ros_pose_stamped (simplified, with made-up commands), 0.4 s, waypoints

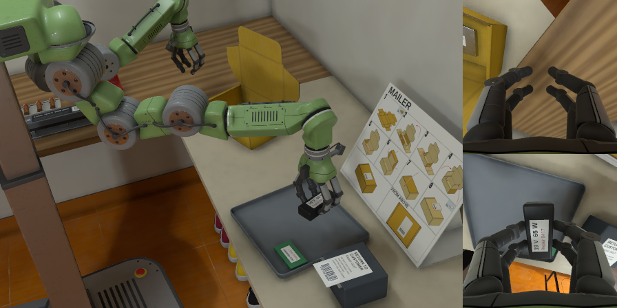R 537 -524 113, -1 0 -100, 26 -97 0, 38, tips 19 -28 146, 18 27 146, -18 27 146, -18 -27 146. L 512 267 152, 9 2 -100, -55 84 -3, 24, tips 19 20 147, 18 -20 146, -18 -19 146, -18 20 146. Base. Camera -62 -1528 1134, 29 75 -59, 90 -42 -10
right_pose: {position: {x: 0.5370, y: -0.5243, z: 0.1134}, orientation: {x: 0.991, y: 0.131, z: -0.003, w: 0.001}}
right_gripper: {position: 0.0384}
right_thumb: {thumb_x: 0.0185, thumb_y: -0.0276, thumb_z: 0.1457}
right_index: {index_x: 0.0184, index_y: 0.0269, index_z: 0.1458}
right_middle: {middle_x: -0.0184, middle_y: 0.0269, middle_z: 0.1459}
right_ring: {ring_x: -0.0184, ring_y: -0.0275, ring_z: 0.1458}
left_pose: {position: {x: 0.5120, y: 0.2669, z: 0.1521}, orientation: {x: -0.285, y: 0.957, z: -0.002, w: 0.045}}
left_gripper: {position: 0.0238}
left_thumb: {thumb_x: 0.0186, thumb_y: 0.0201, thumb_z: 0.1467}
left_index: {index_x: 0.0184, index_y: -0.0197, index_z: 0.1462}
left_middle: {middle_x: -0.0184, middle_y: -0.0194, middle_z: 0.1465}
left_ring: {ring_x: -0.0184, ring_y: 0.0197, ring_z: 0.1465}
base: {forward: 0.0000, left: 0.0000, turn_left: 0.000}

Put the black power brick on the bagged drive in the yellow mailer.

right_pose: {position: {x: 0.5546, y: -0.3858, z: 0.1156}, orientation: {x: 0.949, y: 0.316, z: -0.003, w: -0.001}}
right_gripper: {position: 0.0239}
right_thumb: {thumb_x: 0.0185, thumb_y: -0.0129, thumb_z: 0.1412}
right_index: {index_x: 0.0184, index_y: 0.0054, index_z: 0.1391}
right_middle: {middle_x: -0.0184, middle_y: 0.0051, middle_z: 0.1386}
right_ring: {ring_x: -0.0184, ring_y: -0.0058, ring_z: 0.1391}
left_pose: {position: {x: 0.5120, y: 0.2674, z: 0.1519}, orientation: {x: -0.285, y: 0.957, z: -0.003, w: 0.045}}
left_gripper: {position: 0.0240}
left_thumb: {thumb_x: 0.0184, thumb_y: 0.0207, thumb_z: 0.1462}
left_index: {index_x: 0.0184, index_y: -0.0205, index_z: 0.1463}
left_middle: {middle_x: -0.0184, middle_y: -0.0197, middle_z: 0.1466}
left_ring: {ring_x: -0.0184, ring_y: 0.0200, ring_z: 0.1465}
base: {forward: 0.0002, left: 0.0000, turn_left: 0.000}
